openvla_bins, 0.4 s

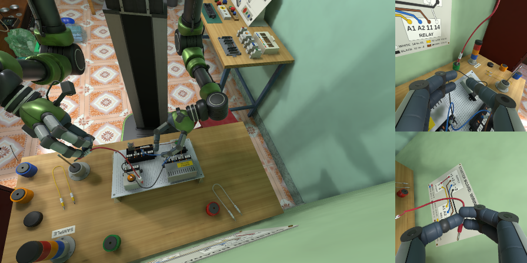R -215 39 364, 79 61 -6, 0 -10 -100, 0, tips 0 -6 129, 12 5 129, -12 10 131. L -117 61 597, -56 82 -12, -83 -55 11, 15, tips 0 17 145, 12 -15 146, -12 -16 147. Base. Camera 801, 13 -50 -86

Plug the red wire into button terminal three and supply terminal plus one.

128 128 128 128 128 128 0 128 128 128 128 128 128 128 128 128 114 140 122 161 96 95 31 128 128 128 128 128 128 128 128 128 128 128 128
